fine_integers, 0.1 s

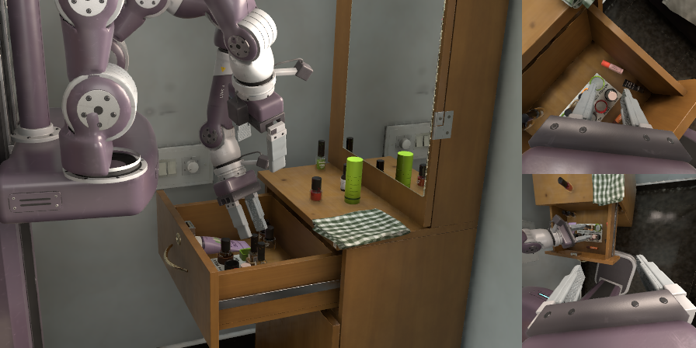R 322 -125 943, 16 36 -92, 39 -88 -28, 94. L 362 108 680, 30 -35 -89, -77 -64 0, 45. Base. Camera 79 -1214 1299, 21 92 -34, 98 -21 2
32206,-12476,94319,-27412,-5226,-3249,9400,36182,10772,67999,26024,-12121,6351,4502,0,0,0

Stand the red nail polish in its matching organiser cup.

32213,-12468,94331,-27416,-5228,-3277,9400,38549,11974,72628,26454,-11525,6188,4502,-14,-1,-1
